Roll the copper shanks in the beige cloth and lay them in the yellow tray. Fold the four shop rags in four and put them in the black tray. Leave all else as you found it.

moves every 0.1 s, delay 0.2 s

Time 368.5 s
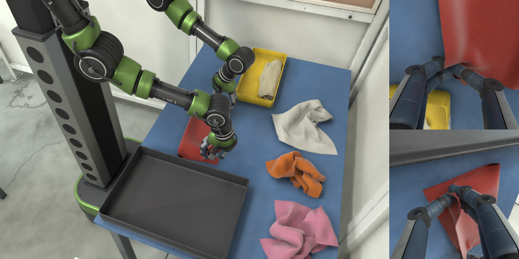C549 R512713409465591521415460534000t500494646i512500646m488505647e439618416 L531714466514599495410515541000t500503642i512495645m488494646e475618506

R505504499 L496503502500499500500
hold
L498501501
hold
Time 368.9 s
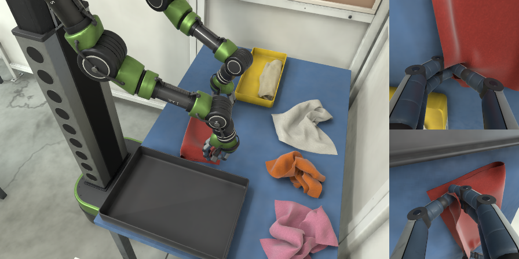C549 R514715408467592520414462534000t500494646i512500646m488505647e441617416 L529715467514599495410515541000t500503642i512495645m488494646e474618506

hold
hold
R501499500t500520488i500487492m500484491 L501500500t500490494i500510495m500512494
R503499499t500506495i500500497m500497496 L504500499t500502500i500499499m500501498
R504499499t500489499i500515501m500511499 L506499499t500516503i500487501m500488500
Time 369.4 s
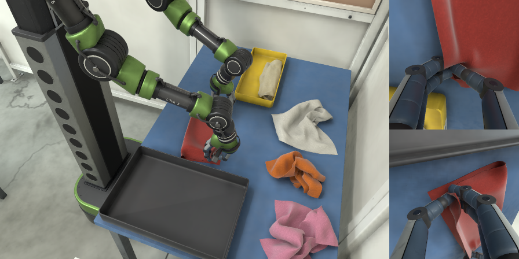C549 R515716408467592520414462534000t500494646i512500646m488505647e442617416 L529716467514599495410515540000t500503642i512495645m488494646e474618506

R505499498t500486500i500520501m500515500 L507499498t500519504i500485502m500484501
R505499498t500482501i500520501m500517500 L507498498t500519504i500483502m500484502
R505499499t500489501i500512500m500510501 L506498498t500510502i500491501m500491501
Rt500495500i500505500m500504500 Lt500504500m500497500
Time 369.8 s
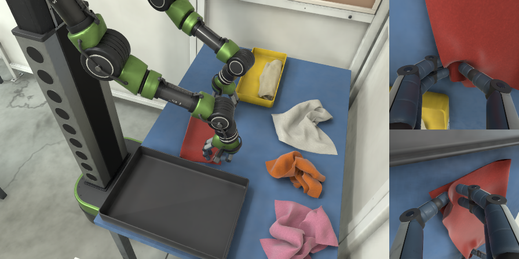C549 R516716408467592520414462534013t500484645i512514647m488515646e444616416 L531716466514599495410514540019t500518645i512483646m488482646e476618505

R500500500t500497501i500501500
Rt500497501
Rt500496501
hold
hold
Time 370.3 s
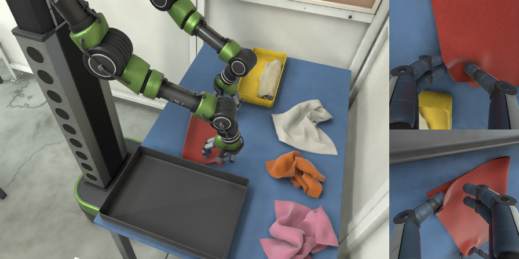C549 R517715407467592520414462534026t500479645i512522646m488522646e446615415 L533715466514599495410515540031t500525645i512477647m488477646e478617504

R503500499t500495501 L502499501
R507500498t500495502 L506497502
R513500496 L510494503
R517499495 L512491503
R519497494 L512488503
R519493494 L511486503
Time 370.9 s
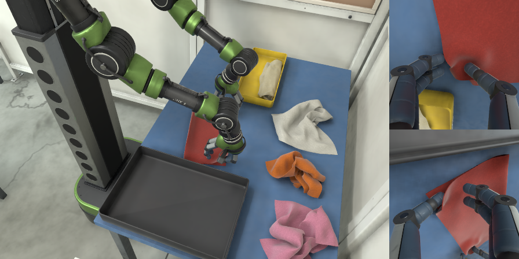C549 R520715407468592520414462534026t500478645i512522646m488522646e448614415 L534715466514599495410515540031t500525645i512477647m488477646e479616504

R516488495499501498500t500495501 L509484503499500500500
R512483497499501497500t500497501 L506482503499500499500
R506479500498501495500t500502499 L503481503499500498500
R502477502497500494500t500504499 L500480503499500497500
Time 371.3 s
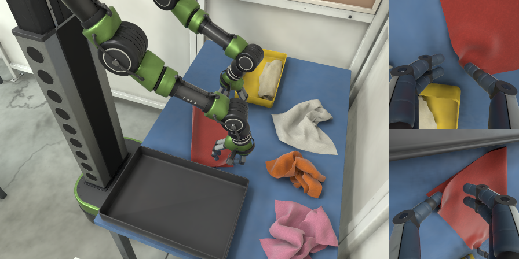C549 R526714405468592520414462534030t500475646i512522646m488522646e456610413 L538711467514599495410514540031t500525645i512477647m488477646e480616505

R498476504497500493500 L498480502498501496500
R497476504497501492500 L498480502498501496500
R497476504497501492500 L499480502498500496500
R497476504497501492500 L499480502499500496500
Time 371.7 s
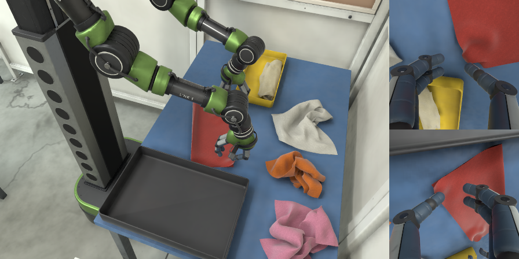C549 R528707405474595518412469536028t500477646i512522646m488522646e449614415 L539704468516598493410518540031t500525645i512477647m488477646e476618507

R498475504497501492500 L499480503499500496500
R498476504497501492500 L498481503499500497500
R498479504497501493500 L498483503499500497500
R498484503498500495500 L499486502499500498500
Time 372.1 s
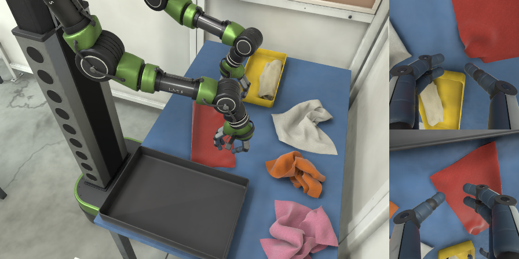C549 R528699406483597515410478538027t500477646i512522646m488522646e438618417 L539698468521597491411522540031t500525645i512477647m488477646e471620510

R498490502499500497500 L499491501499500498500
R499495501
hold
hold
